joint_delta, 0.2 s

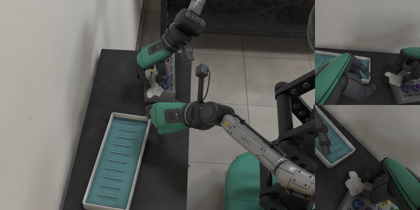R joints 102 17 -119 95 -126 52 -94, 519 36 64, 0 1 -100, 97 22 0, 8, tips 12 29 125, 25 53 126, 6 50 127, -10 43 56, -22 41 51. L joints 40 72 -62 124 26 -32 107, 476 150 91, 20 -68 -71, -96 -29 0, 11, tips 15 -28 124, 15 -65 125, 6 -44 74, -10 -40 66, -21 -39 59. Torso joints 306. Base. Camera 385 897 960, 9 -65 -75, -99 -13 0

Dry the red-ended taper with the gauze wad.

R496493501481507493489492t503516496i498493498m500493496r500499500l500500500 L500500500499501500499501t500500500i500499500m500500500r500500500l501500500 B500500500
